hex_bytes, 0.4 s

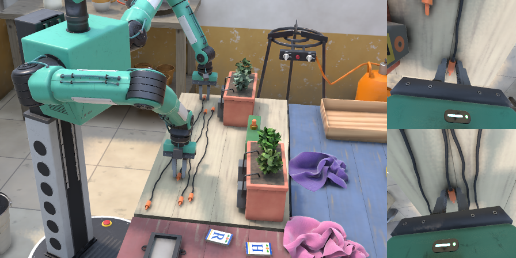R -43 1051 1521, -3 99 -14, 99 1 -16, 22. L 59 1054 2148, 0 100 1, -99 0 16, 22. Base. Camera 1066, 0 50 87, 100 -1 0

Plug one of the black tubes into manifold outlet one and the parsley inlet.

80B8047E2800800800FFF8017FE7DD800800800FFF800800800
